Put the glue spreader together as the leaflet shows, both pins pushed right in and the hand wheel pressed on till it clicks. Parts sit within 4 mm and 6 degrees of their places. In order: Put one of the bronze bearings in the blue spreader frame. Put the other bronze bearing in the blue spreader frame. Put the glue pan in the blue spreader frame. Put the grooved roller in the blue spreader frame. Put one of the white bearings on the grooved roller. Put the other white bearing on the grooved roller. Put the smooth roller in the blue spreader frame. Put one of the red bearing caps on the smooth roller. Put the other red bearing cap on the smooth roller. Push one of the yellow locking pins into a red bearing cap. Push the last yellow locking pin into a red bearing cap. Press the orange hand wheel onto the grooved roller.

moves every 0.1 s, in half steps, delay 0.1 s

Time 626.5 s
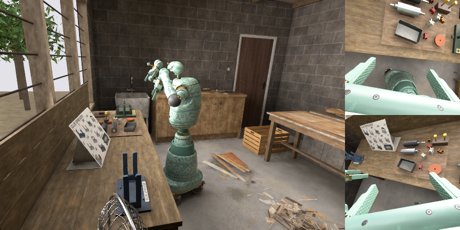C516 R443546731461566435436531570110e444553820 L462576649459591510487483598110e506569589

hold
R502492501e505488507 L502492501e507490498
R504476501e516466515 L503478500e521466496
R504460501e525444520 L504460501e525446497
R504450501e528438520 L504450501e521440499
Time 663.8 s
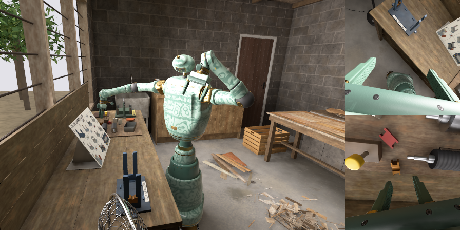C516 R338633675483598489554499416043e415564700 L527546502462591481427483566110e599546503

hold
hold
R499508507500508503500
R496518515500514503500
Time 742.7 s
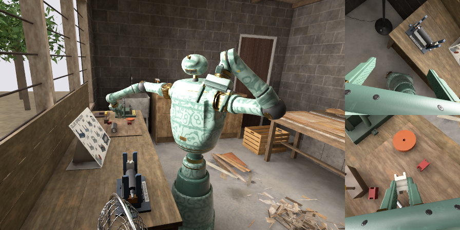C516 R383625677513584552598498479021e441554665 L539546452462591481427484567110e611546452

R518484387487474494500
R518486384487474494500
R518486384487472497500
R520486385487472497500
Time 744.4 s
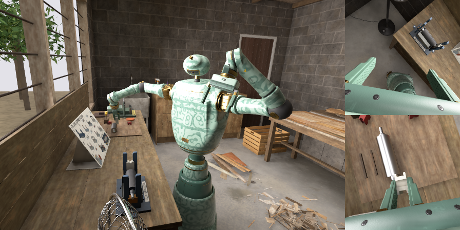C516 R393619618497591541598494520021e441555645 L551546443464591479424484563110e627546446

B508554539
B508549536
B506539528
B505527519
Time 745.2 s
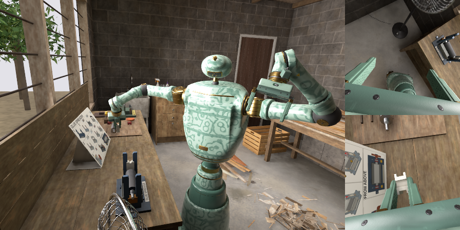C516 R406619576491591541594494533021e448555613 L586546423466591475417483553110e656546437

hold
hold
hold
hold
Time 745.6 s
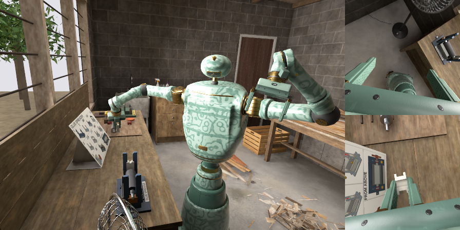C516 R406619577492591540594494533021e448555614 L585546424466591475417483553110e656546437

hold
hold
R507492478497494500500
R516486454493488502500
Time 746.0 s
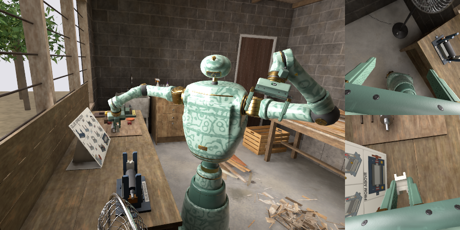C516 R406619577492591540594494533021e448555613 L585546424466591475417483553110e656546437

R525478427490480503500
R531474410488474503500
R534470397486472504500
R535470395486472504500
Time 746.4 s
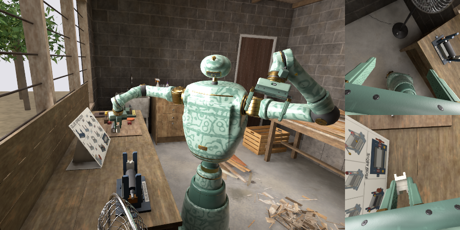C516 R411614561484594531588499548021e445556609 L585546424466591475417483553110e656546437

R537470396486472504500
R537468396485470503500
R535468395485470503500
R536470393486470504500
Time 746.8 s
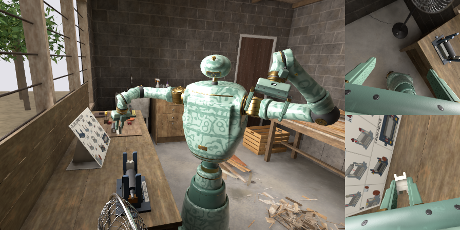C516 R419608539476595518576507565021e441558599 L585546424466591475417484553110e656546437

R536470393488472506500
R538472395489472504500
R538472395491472505500e482500419
R538476395492472507500e486498415
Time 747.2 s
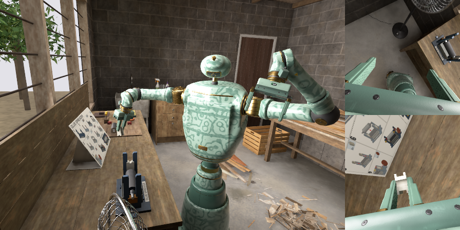C516 R426602517471596504561515578021e436560583 L585546424466591475417484553110e656546437

R538476395494472508500
R539480396497472508500
R539482396499472507500
R539484396501472508500
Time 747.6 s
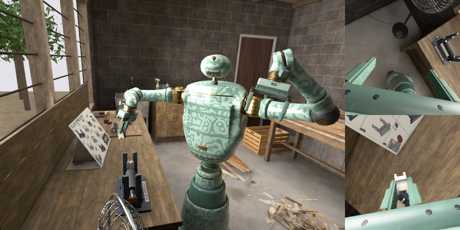C516 R435598495466594495543520588021e436559563 L585546424466591475417484553110e656546437

R539484396503472510500
R539486396504472511500
R539488396506474512500
R538490397506474512500
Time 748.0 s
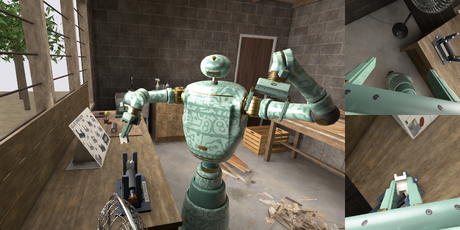C516 R443595473462592491524519595021e441559541 L585546424466591475417484553110e656546437

R537492396507474513500
R537494396509474515500
R538496397510474516500e568512401
R538494397510474516500e576514407
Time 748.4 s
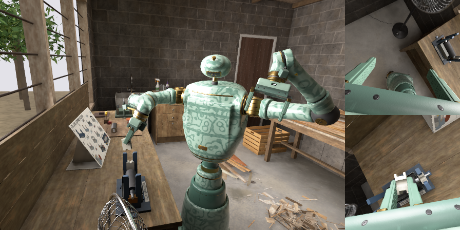C516 R451594452455589489504514599021e453560521 L585546424466591475417484553110e656546437

R537494399510476516500
R537494399510476516500
R536496401509476515500
R532502408508476512500
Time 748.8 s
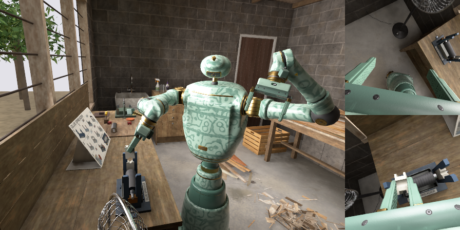C516 R459593430448585488486505599021e473560503 L585546424466591475417484553110e656546437

R521516438505482509500
R511528467502490507500
R499522489
hold
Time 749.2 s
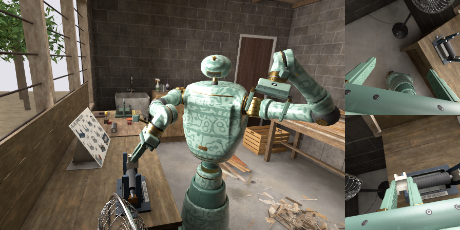C516 R464596419445582486476500597021e484559498 L585546424466591475417483553110e656546437

hold
hold
hold
hold
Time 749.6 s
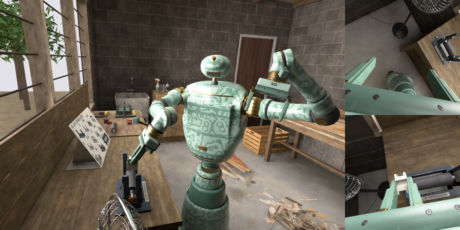C516 R463598418445582486476501597021e485559498 L585546424466591475417483553110e656546437

R500500503
hold
R500498503
hold
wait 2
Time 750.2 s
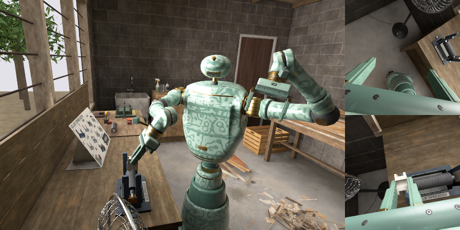C516 R463598419445582486476501597021e484559498 L585546424466591475417483553110e656546437

R499512502500500500507
R497526500
R497532500
R497528500
R500526500
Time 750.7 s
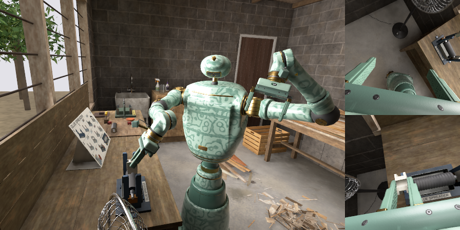C516 R463603419445582486476500597021e484562498 L585546424466591475417483553110e656546437

R500526500
R502536501
R502552501
R503570500
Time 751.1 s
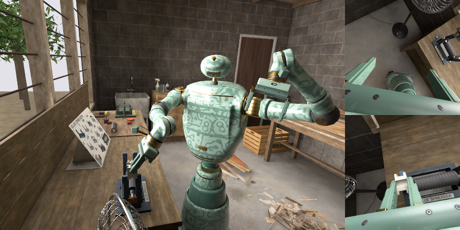C516 R462610419445582486476500597021e485566498 L585546424466591475417483553110e656546437

R503576500
R504570501
R504558501
R506542499
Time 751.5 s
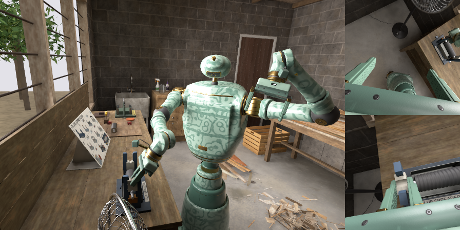C516 R462623419445582486476500597021e488571498 L585546424466591475417483553110e656546437

R506526499
R506512499
hold
hold
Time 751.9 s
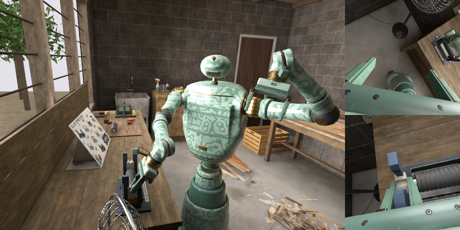C516 R463630419444582486476500597021e490574498 L585546424466591475417483553110e656546437

R500500500500500500500
hold
hold
hold
R500500500
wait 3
R500500500500500500510
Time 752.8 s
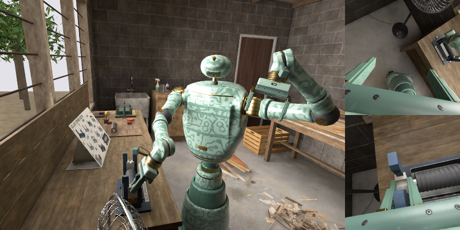C516 R463630419445582486476500597021e490574498 L585546424466591475417483553110e656546437

R503500500500500500509
R504500501
hold
R502492501501498498500
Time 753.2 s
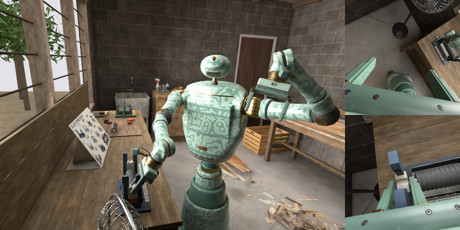C516 R463630419445582486476500597030e490574498 L585546424466591475417483553110e656546437

R500472500
R499446502498500499500
R499418504
R496402515500504500540
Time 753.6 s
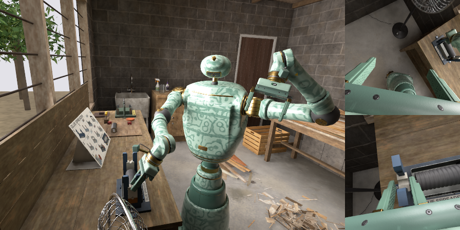C516 R463623419445582485475501597030e486571499 L585546424466591475417483553110e656546437

R488408541498508499540
R476426568497514498530e415490542
R464460594497518495500e404506559
R459488606497520495500e407514572
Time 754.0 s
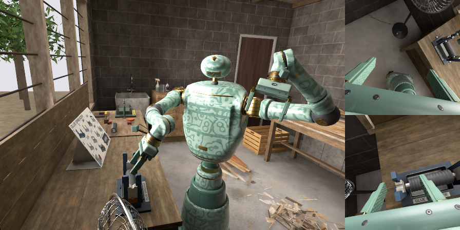C516 R460605428445583487481503598072e470568506 L585546424466591475417483553110e656546437

R459502613497522495500e411514580
R460506614497522495500
R460508614495522493500
R459508613495522493500
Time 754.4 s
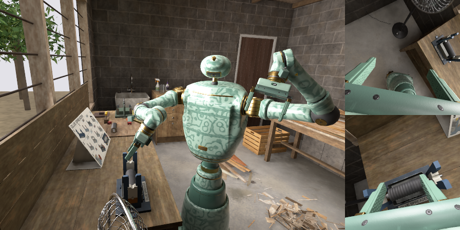C516 R451604451447584491496508600072e452570524 L585546424466591475417483553110e656546437

R459508613498524493500
R460506614498524493500
R460506614498522493500
R460508614495522493500
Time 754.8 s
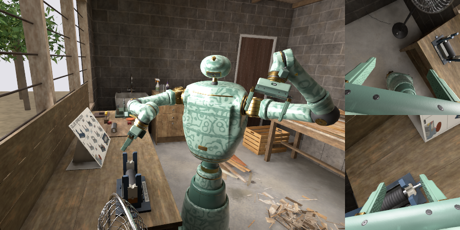C516 R443605474449586496511511599072e441567543 L585546424466591475417483553110e656546437

R460508614495522493500
R460508614498522493500
R460508614498524493500e488498611
R462510613497524495500
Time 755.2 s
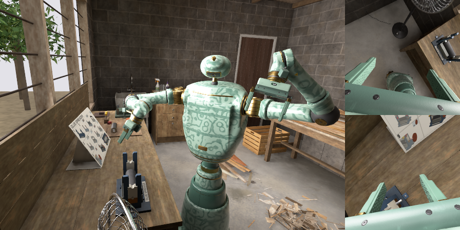C516 R434606497452588500526514596072e436566566 L585546424466591475417483553110e656546437

R462512613497522495500
R460510614498522496500
R462510613497522498500
R461512610497522498500
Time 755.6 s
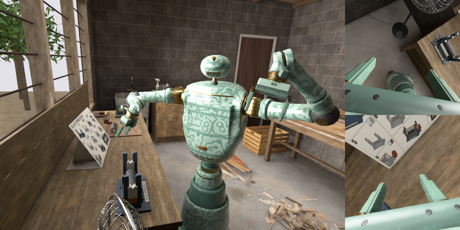C516 R426608520455589505541516590072e438563590 L585546424466591475417483553110e656546437

R461512610495522496500
R462512613495522496500
R462512613497522498500
R462514613498522499500
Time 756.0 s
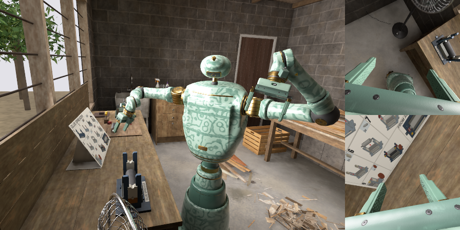C516 R419610539457590508553518583072e444557607 L585546424466591475417483553110e656546437

R462514613498522499500
R463514611497520498500
R463514611497520498500e553470555
R463514611498522499500e548480546
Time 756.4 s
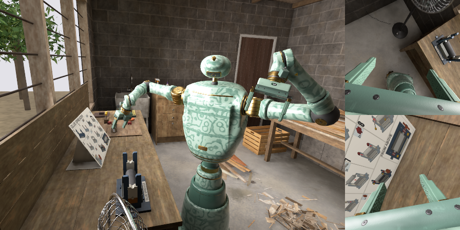C516 R409614565460591513567519572072e458547624 L585546424466591475417483553110e656546437

R463516611497522500500e543486536
R463518611497522500500e539486531
R463516611497522500500e533490523
R464516609500522500500e526494518
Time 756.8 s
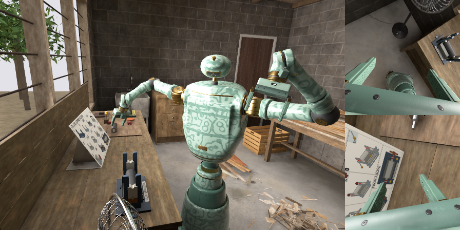C516 R401617588463591517577520560072e466544631 L585546424466591475417483553110e656546437

R464516609500522500500e519502515
R462518608498522499500
R462518608497520500500
R464516607499520502500
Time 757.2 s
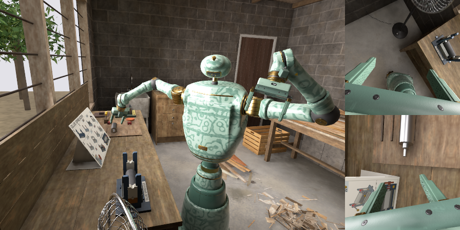C516 R393621610467592522586520547072e468545633 L585546424466591475417483553110e656546437

R464516607499522502500
R464518607500522500500e488520493
R465522602500520500500
R467528589500516500500
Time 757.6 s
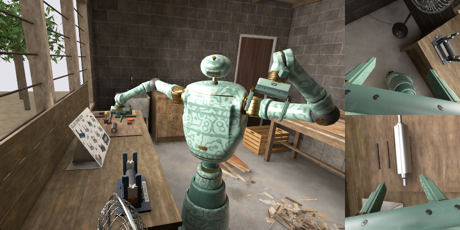C516 R385625633470592526592521533072e466548632 L585546424466591475417483553110e656546437

R475534560500512500500
R485536529
R492524507
hold
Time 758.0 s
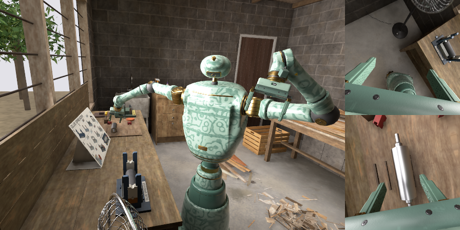C516 R380632644472592527594521526072e461552628 L585546424466591475417483553110e656546437

hold
hold
hold
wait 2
R501500498
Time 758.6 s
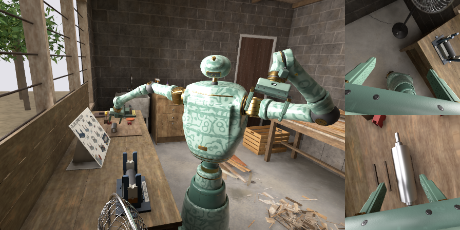C516 R380632644472592527594521527072e461552628 L585546424466591475417483553110e656546437

hold
hold
R500500503e498494499
R495512509500504500500e486500489
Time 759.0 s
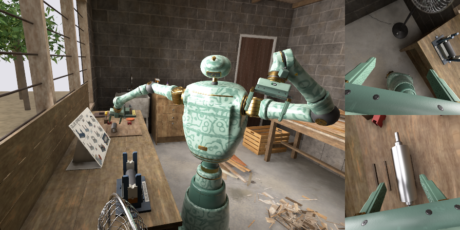C516 R380632644472592527594521527072e461552628 L585546424466591475417483553110e656546437

R489526517500506500500
R488542516500506500500
R488544511
R492538507
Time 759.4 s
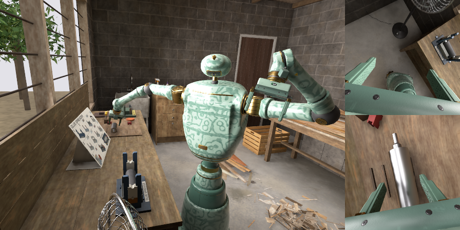C516 R378639646473592528595521523072e457554625 L585546424466591475417483553110e656546437

R495528506
R496524505
R498520503
R497512500
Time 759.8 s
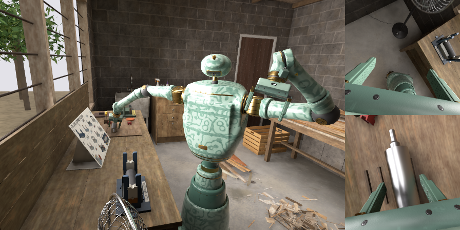C516 R377646648473592528595521523072e452558619 L585546424466591475417483553110e656546437

R499504502
hold
R502500501
R502500501502500501460
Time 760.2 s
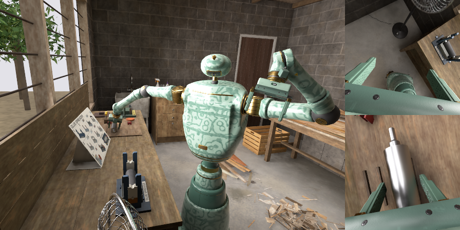C516 R377647648473592528595521523072e451558618 L585546424466591475417483553110e656546437

R502500501502500501460
R502498501500500500460
R500498500500500500490
R500498500500500500490
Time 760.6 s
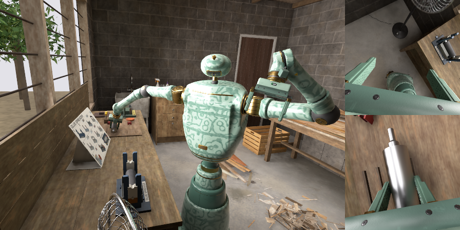C516 R377647648473592529595521523049e452558618 L585546424466591475417483553110e656546437

R500498500500500500490
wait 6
R500496500
hold
hold
hold
R500474500
R501448498
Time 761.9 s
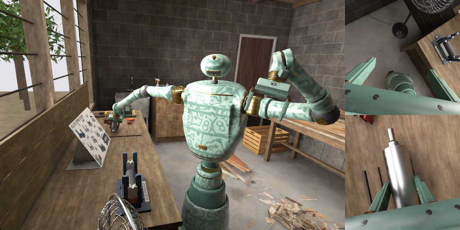C516 R377647648473592529595521523050e452557619 L585546424466591475417483553110e656546437

R504418495500498500500
R508396483500494500500
R515400458501482498500
R521418435501472498500
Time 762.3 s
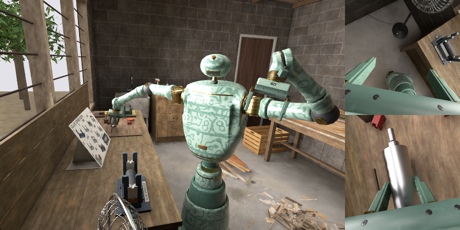C516 R378630645473592528594520526050e461550628 L585546424466591475417484553110e656546437

R526440419504464498500
R529452413504462498500
R529460408502462497500
R529460408504462495500
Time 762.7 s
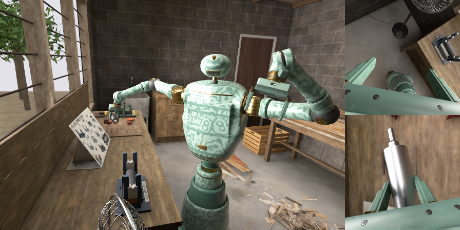C516 R383619629468592523585517550050e468544633 L585546424466591475417484553110e656546437

R531460407504460495500
R531460410502460497500
R532458408502460497500
R531458407502460497500
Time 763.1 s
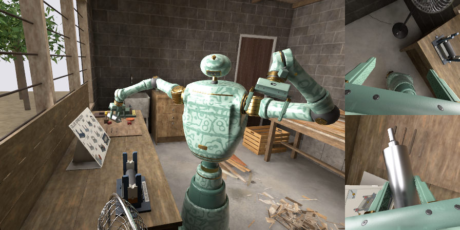C516 R390611610465592516568513572050e470541634 L585546424466591475417484553110e656546437

R531458407504462495500
R531460407505462497500
R532460408504460498500e488504493
R534462407502460497500
